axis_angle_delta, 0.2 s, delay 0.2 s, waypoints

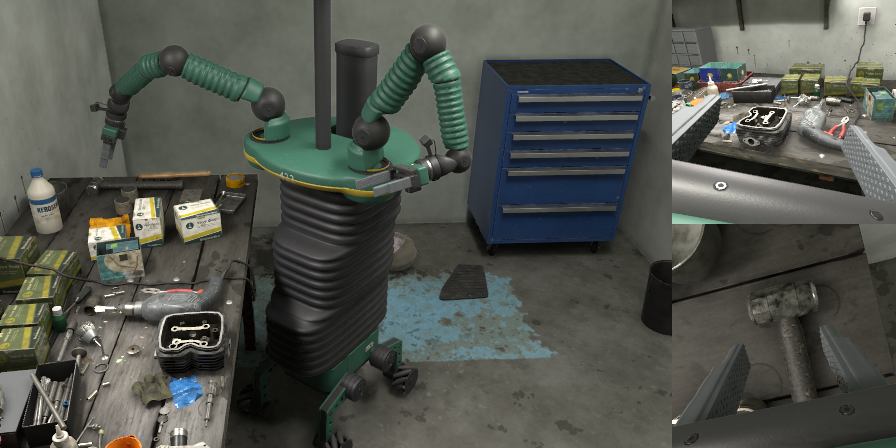R 311 -760 124, 22 -27 -94, -78 -62 0, 65. L 283 341 326, 85 -51 -13, -52 -81 -28, 110. Base. Camera 1529 1163 1048, -70 -52 -49, -60 80 0

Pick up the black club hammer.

right position: 0.9 -1.7 -2.4; rotation: 0.80 0.60 0.00 3.1
left position: 0.0 0.0 0.0; rotation: -0.41 -0.80 0.44 0.1
base: 0.0 0.0 0.0
